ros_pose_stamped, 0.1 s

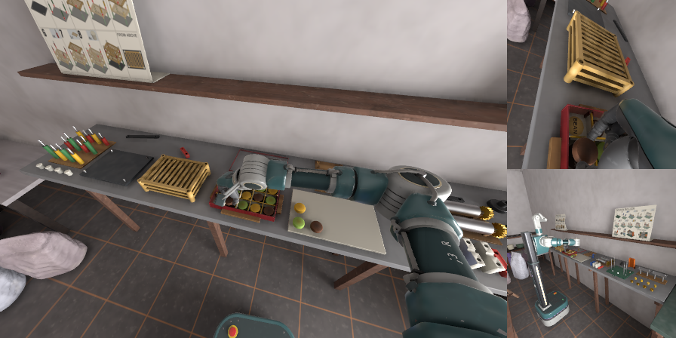R 459 144 40, -1 -1 -100, 55 84 -1, 16, tips 15 25 124, 16 68 125, 6 44 66, -10 42 59, -21 41 54. Base. Head 9 46. Camera 134 10 542, 69 10 -72, 15 -99 0
pose: {position: {x: 0.4591, y: 0.1436, z: 0.0405}, orientation: {x: -0.286, y: -0.958, z: 0.004, w: 0.003}}
gripper: {position: 0.0160}
thumb: {thumb_x: 0.0149, thumb_y: 0.0252, thumb_z: 0.1241}
index: {index_x: 0.0157, index_y: 0.0684, index_z: 0.1253}
middle: {middle_x: 0.0063, middle_y: 0.0440, middle_z: 0.0662}
ring: {ring_x: -0.0098, ring_y: 0.0422, ring_z: 0.0589}
little: {little_x: -0.0214, little_y: 0.0406, little_z: 0.0537}
base: {forward: 0.0000, left: 0.0000, turn_left: 0.000}
head: {pan: 0.149, tilt: 0.798}

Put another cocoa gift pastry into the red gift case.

pose: {position: {x: 0.4592, y: 0.1436, z: 0.0407}, orientation: {x: -0.286, y: -0.958, z: 0.004, w: 0.003}}
gripper: {position: 0.0139}
index: {index_x: 0.0157, index_y: 0.0679, index_z: 0.1253}
middle: {middle_x: 0.0063, middle_y: 0.0441, middle_z: 0.0655}
ring: {ring_x: -0.0099, ring_y: 0.0418, ring_z: 0.0592}
little: {little_x: -0.0214, little_y: 0.0401, little_z: 0.0532}
